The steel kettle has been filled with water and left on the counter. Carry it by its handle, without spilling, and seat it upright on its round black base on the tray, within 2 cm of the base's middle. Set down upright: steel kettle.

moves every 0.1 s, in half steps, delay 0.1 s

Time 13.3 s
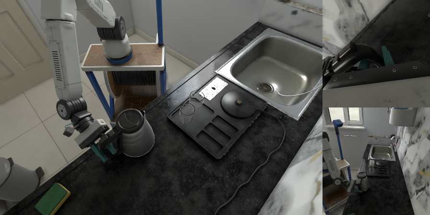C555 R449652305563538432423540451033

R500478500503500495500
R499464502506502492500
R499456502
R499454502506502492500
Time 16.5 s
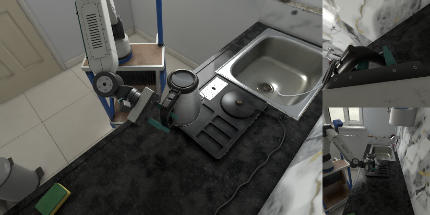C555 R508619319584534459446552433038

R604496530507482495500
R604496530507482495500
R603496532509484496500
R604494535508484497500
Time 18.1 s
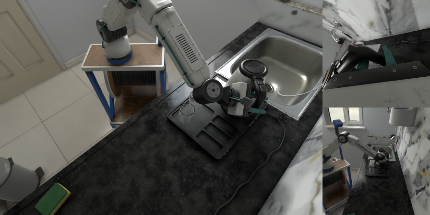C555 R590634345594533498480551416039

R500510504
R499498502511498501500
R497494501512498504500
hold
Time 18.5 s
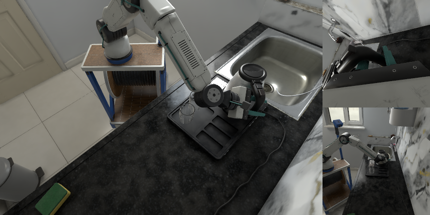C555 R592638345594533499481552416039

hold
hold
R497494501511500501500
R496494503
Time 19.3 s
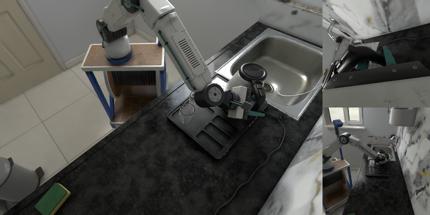C555 R591638345594535500480552417039

hold
R501496503
R504500502
R505504498510500498500
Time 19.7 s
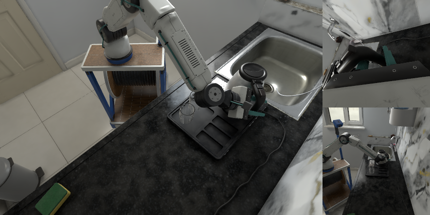C555 R591638345594535500480552417039

R504504497511500497500
R503504499
R502504501
R501506503
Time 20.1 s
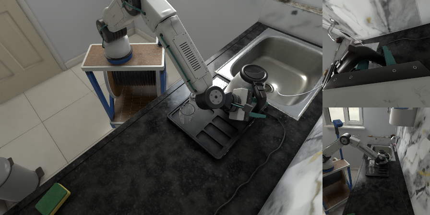C555 R593640344594533500481553418039

R499506502
R497506501
R497506501
R498506504
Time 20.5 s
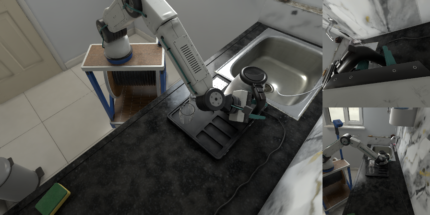C555 R593642344594533500481553418039

R498506504
R498506504
R497508501
R499494502
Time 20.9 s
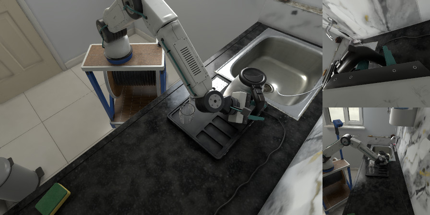C555 R593644344594533500481554418039

hold
hold
hold
hold
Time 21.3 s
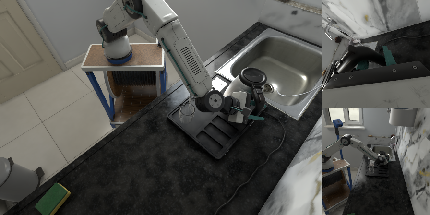C555 R593644344594533500481554418039

hold
R499498502498496499500
R499506502478494500516
R499508502481496501500
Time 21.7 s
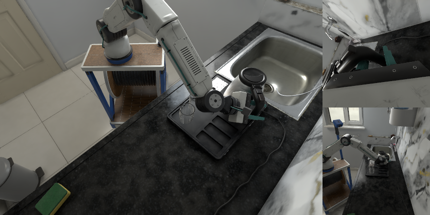C555 R593643344594533501482552416038

hold
hold
hold
hold
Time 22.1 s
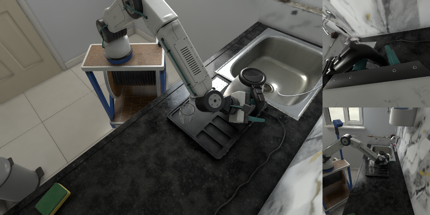C555 R593644344594533499484544412055

R496502500
R479498500
R460492499
R442482499
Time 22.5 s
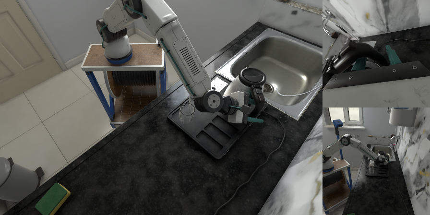C555 R591644345594533500484545412055

R431474502500500500511
R427468502
R431466502500498500520
R441470500
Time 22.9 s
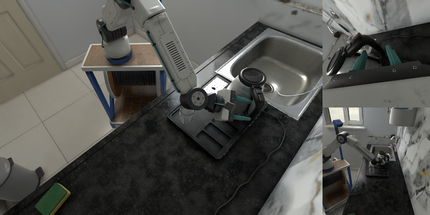C555 R577639345594533499483545412055

R457476500
R478486500
hold
hold
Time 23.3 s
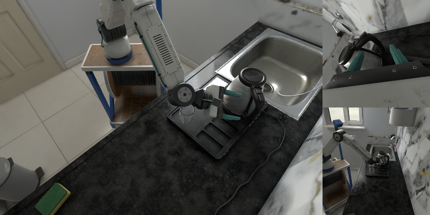C555 R567634345594533500484545412075

hold
hold
hold
R499500497
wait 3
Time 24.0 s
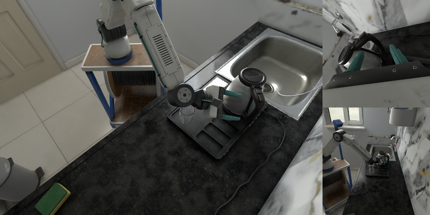C555 R567634344594533500484545412075

hold
hold
hold
hold
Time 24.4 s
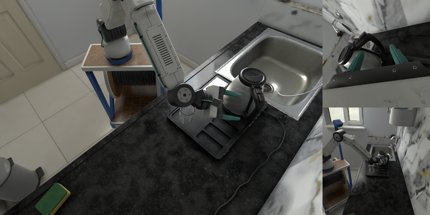C555 R567634344594533500484545412075

hold
hold
hold
hold
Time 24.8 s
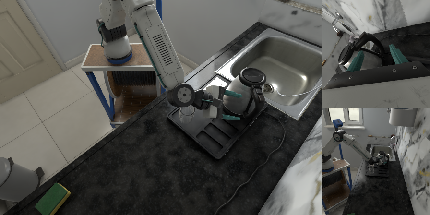C555 R567634344594533500484545412075

done
